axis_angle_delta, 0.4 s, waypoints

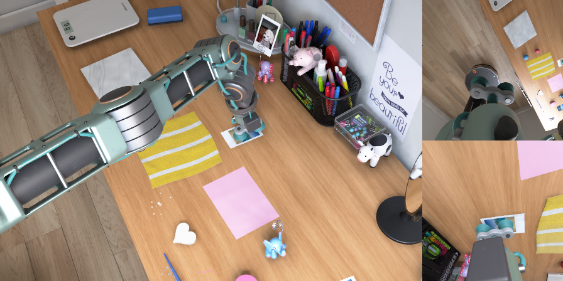R 655 -544 754, 12 -10 -99, -69 70 -16, 0. L 556 -31 1125, 0 0 -100, 0 -100 0, 40. Camera -64 -769 1707, 55 25 -79, 33 -94 -7

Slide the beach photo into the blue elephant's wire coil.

right position: 0.1 0.0 2.1; rotation: -0.73 -0.68 -0.01 0.3
left position: 0.0 0.0 0.0
